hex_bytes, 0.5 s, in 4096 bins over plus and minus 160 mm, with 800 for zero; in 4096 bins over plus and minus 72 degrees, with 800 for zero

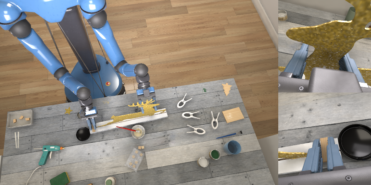R -291 1181 257, 16 64 -75, -98 0 -21, 15. L 48 1029 321, 20 41 -89, -98 0 -21, 62. Camera 1233, -1 92 38, 100 1 0

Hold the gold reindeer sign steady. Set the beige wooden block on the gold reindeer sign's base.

7A38108087F57FF7FDBCF8007FF800800800800620
